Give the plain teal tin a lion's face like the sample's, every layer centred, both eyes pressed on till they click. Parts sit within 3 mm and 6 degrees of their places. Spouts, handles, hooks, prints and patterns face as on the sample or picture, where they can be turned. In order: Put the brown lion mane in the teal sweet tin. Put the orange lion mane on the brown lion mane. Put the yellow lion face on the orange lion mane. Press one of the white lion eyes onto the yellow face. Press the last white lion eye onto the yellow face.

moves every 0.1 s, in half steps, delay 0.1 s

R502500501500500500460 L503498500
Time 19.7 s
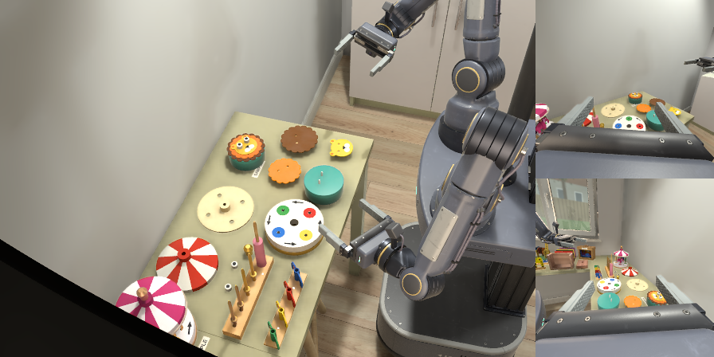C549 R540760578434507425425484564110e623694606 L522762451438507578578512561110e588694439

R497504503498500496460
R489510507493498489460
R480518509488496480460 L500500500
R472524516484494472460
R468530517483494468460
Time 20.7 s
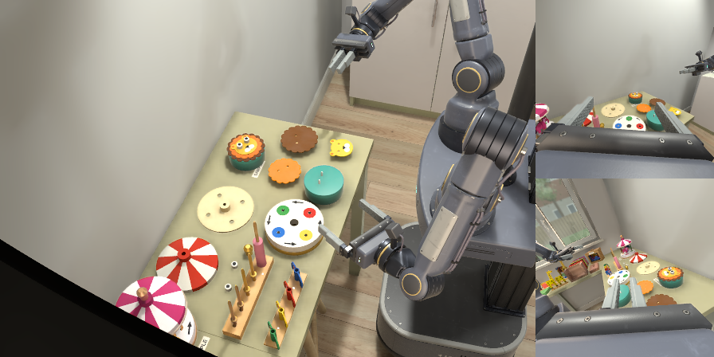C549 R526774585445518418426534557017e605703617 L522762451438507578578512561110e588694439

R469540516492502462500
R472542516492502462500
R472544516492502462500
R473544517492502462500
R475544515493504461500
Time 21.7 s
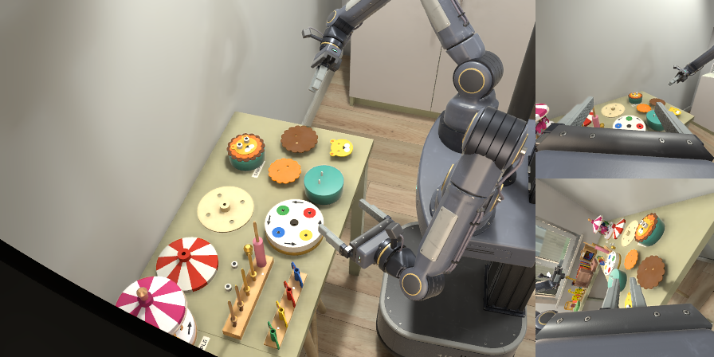C549 R511798593461541418472580553017e583716619 L522762451438507578578512561110e588694439

R487548510500508462500
R488548508502508463500
R490548510502510463500
R491548508504510464500
R491542508503510468500
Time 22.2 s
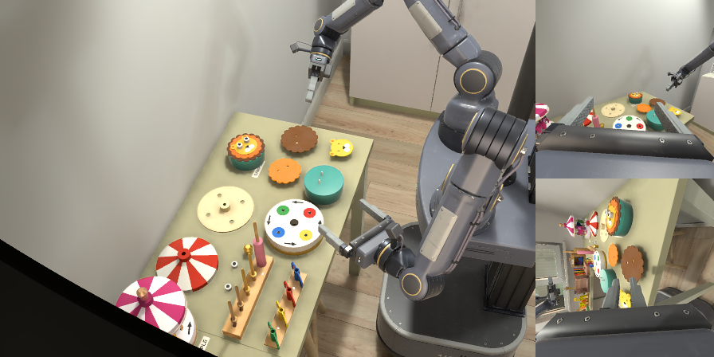C549 R508812595471554421505583555017e573723617 L522762451438507578578512561110e588694439

R493534505502508476500
R496522505503504484500
hold
hold
hold
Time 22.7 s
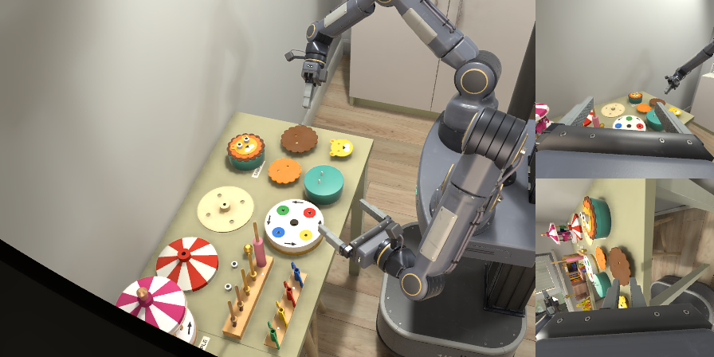C549 R507817596476559423518581556017e569726615 L522762451438507578578512561110e588694439

hold
R503498500
R503496500
R503496500
R503498500
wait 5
R500512490500502500500
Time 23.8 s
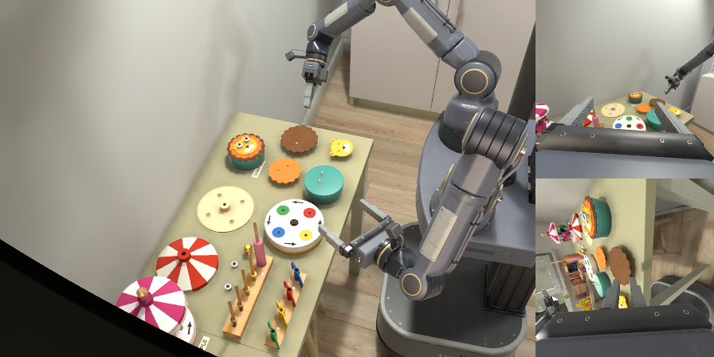C549 R507816596476559423518581556017e569726615 L522762451438507578578512561110e588694439

R496526479
R494542467500502500500
R492550460
R492542460500502500500
R491524467
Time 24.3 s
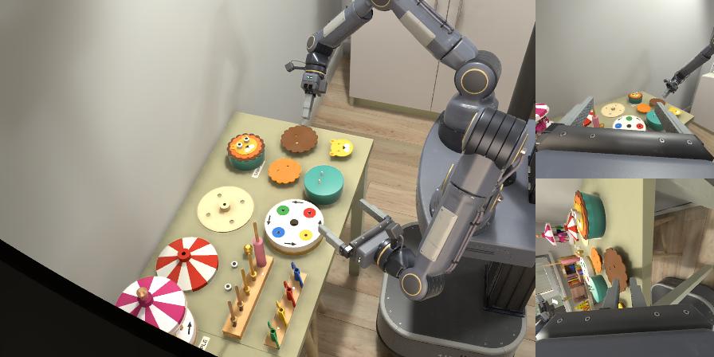C549 R505826589475559423519581556017e564731614 L522762451438507578578512561110e588694439

R493510474
R495502481500500500483
R499492489
R501482496
R502478501
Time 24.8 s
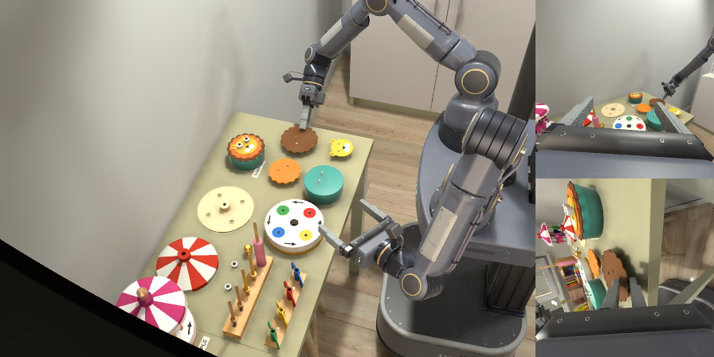C549 R503827583475559423519581556015e564730612 L522762451438507578578512561110e588694439

R502478501
R502488504
R503488503
hold
hold
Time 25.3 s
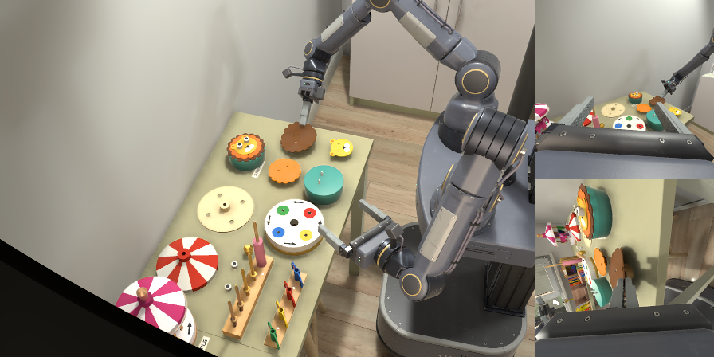C549 R503822583474558423519581555002e565727612 L522762451438507578578512561110e588694439

R502498501
hold
R502494501
R501476498495500503500
R503452497488500505500
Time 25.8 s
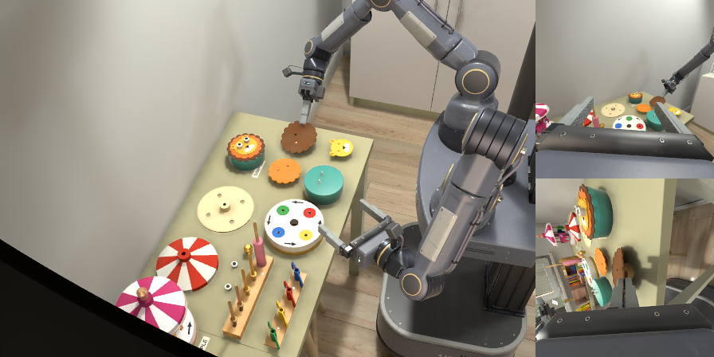C549 R503821583474558423519581555002e566726612 L522762451438507578578512561110e588694439

R508428484482502506500
R515418466476506507500
R526438436474512510500
R536470415474518510500
R539490405482520509500
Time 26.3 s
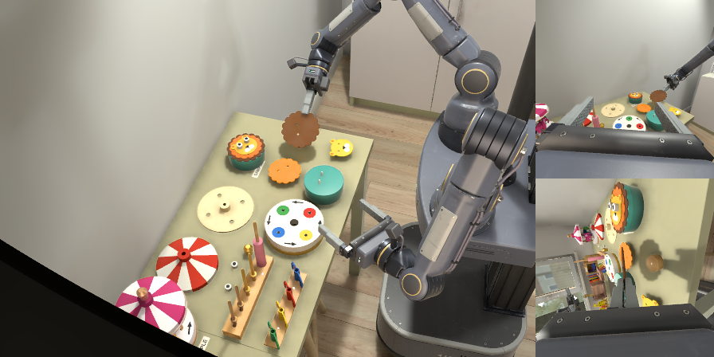C549 R507805573465541416515591538002e574719614 L522762451438507578578512561110e588694439

R540496406491520505500
R542496405496520502500
R542498408499520502500e504484485
R543504406500522500500e491492480
R540510414500520500500e475502474
